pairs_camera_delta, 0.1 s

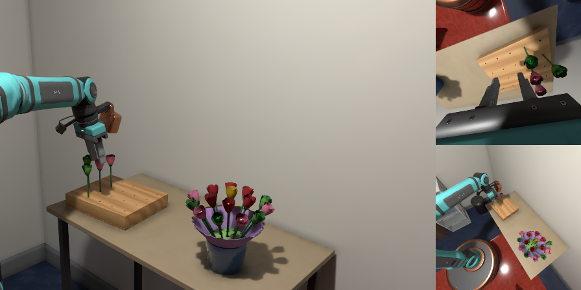R -380 42 1468, 14 90 41, -73 -19 66, 39. Base. Camera 735, 6 -95 -32

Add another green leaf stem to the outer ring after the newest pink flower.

position x=-41 y=-8 z=+29 rotation rx=+1.1 ry=-2.8 rz=+3.7 | base forward=+0 left=+0 turn_left=+0.0
